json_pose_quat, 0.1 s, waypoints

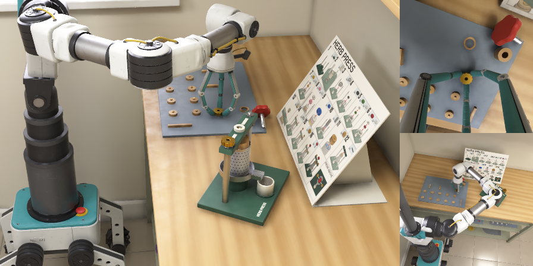R 542 -190 23, 0 0 -100, -22 -98 0, 26, tips 0 -19 198, 16 9 199, -19 11 199. Base. Camera 272 -1814 1025, 11 83 -55, 99 -12 2
{"arm": {"position": [0.542, -0.190, 0.023], "rotation": [0.001, -0.994, 0.108, 0.001], "gripper": 0.026, "thumb": [0.000, -0.019, 0.198], "index": [0.016, 0.009, 0.199], "middle": [-0.019, 0.011, 0.199]}, "base": [0.000, 0.000, 0.000]}

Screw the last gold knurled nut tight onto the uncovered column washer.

{"arm": {"position": [0.542, -0.196, 0.062], "rotation": [-0.002, -0.994, 0.113, 0.002], "gripper": 0.012, "thumb": [0.000, -0.005, 0.194], "index": [-0.006, -0.004, 0.191], "middle": [0.003, -0.002, 0.191]}, "base": [0.000, -0.001, 0.000]}
